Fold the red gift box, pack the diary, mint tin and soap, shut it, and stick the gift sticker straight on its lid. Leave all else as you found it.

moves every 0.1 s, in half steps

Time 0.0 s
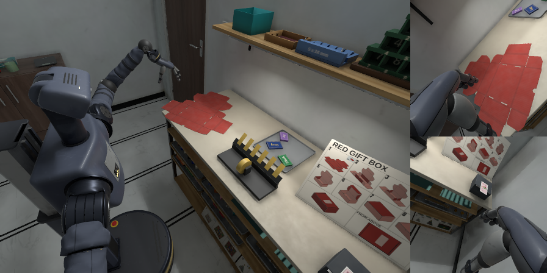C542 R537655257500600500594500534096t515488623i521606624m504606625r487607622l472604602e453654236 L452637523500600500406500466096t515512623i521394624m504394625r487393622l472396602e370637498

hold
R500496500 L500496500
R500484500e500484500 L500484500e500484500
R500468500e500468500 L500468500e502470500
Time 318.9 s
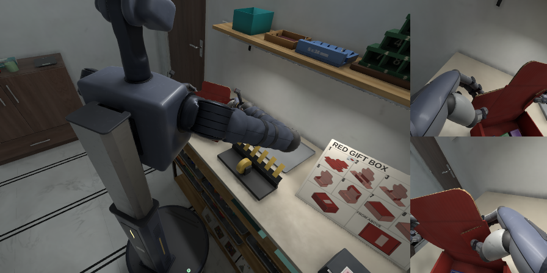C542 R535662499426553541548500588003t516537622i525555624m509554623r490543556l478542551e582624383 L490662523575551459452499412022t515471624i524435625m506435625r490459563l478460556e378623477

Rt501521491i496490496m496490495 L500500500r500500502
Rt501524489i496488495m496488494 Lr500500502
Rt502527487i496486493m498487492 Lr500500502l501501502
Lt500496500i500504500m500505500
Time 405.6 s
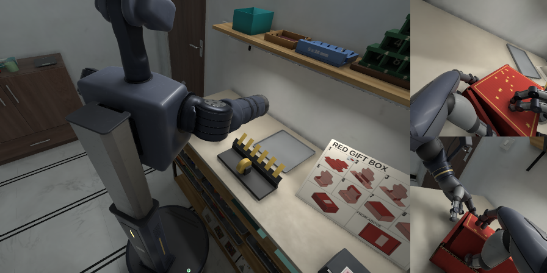C542 R497677486504593536530464589060t515509625i524584625m506585625r490541560l478540555e560613423 L496685508539542418420472448096t515512623i524394624m506394625r490460566l478460559e411637476

R500500500498500502500t500502500i500501500m500499500r500501500
R497500496494500503500r500500501l501500501e501490504 Li500496498
R497500496490500503500m500498500r500500502l501499502 Li500496498
R497502496484500504500t500505500i500497501m500496500l500500501
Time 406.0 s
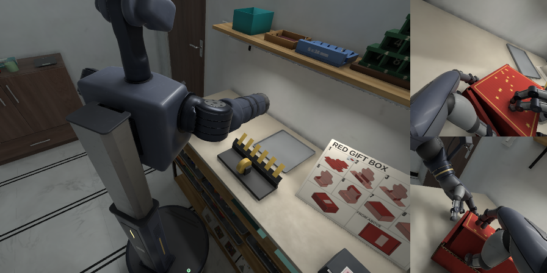C542 R497676485502594533530468590061t515510625i524585625m506586625r490541561l479540555e561612423 L496685508539542418420472448096t515512623i524394624m506394625r490460566l478460559e410637476

R497506496481500507500i500498500m500496500r500500499l500500499 Li500495497
R497508496477500507500t500498500i500499500m500498500r500499504l500499503 Li500496498
R498510498475500508500r500499505l500499504 Li500499500
R498508500477500509500m500498500 Li500501500
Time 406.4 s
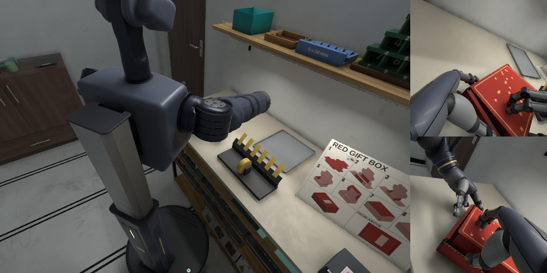C542 R496678484497599516532486594060t515510625i524584625m506586625r490540565l479539559e561610423 L496685507538542418420472448096t515512623i524393624m506394625r490460566l478460559e410637476

R500508500479500509500m500497500e503484504 Li500501500
R500508500479500507500
R500508500481500505500m499496500
R498508500486500504500m499496500
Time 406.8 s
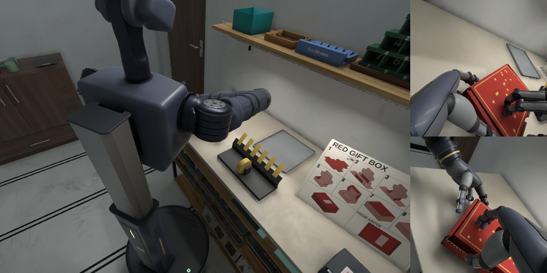C542 R496680484492600502532500595060t515509625i524584625m506585625r490540566l478539559e561607424 L496685508539542418420472448096t515512623i524394624m506394625r490460566l478460559e410637476

R500508500492500503500m499496500
R500508500496500503500
R502508500
R500508500m500499501
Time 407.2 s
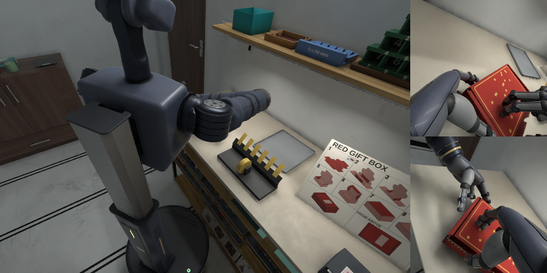C542 R496681484491600500532503595059t515509625i524584625m506583625r490540566l478539559e561608424 L496685508539542418420472448096t515512623i524394624m506394625r490460566l478460559e410637476

R500506500
R500506498498500500500m501500501
hold
Rm501501501
hold
Rm500502501
hold
hold
R500506500m501502501
Rm501503501
hold
hold
Rm500504501
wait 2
Rm500505502 Li500501500
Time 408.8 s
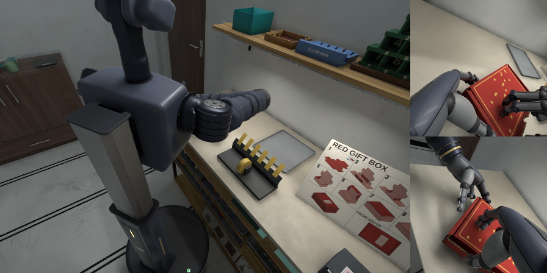C542 R496681484491600500532503595059t515509625i524584625m506583625r490540566l478539559e561608424 L496685507539542418420472448096t515512623i524394624m506394625r490460566l478460559e410637476

Li500503501
Rm501505502 Li500504501
Li500506502
Li500507502
Rm501506501 Li500508502
Li500508502
Li500510503
Li500511503
Rm500507502
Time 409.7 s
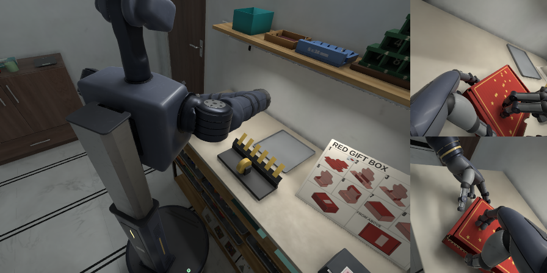C542 R496681484491600500532503595059t515509625i524584625m507583625r490540566l478539559e561608424 L496685508539542418420472447096t515512623i524398625m506394625r490460566l478460559e411637476

hold
hold
Rm501508502
Li499510502
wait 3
Rm500508501
hold
Li500509502
Rm500508501
hold
Rm500509502
Li501510502
R502508500
R502512500
R504512497498498500500
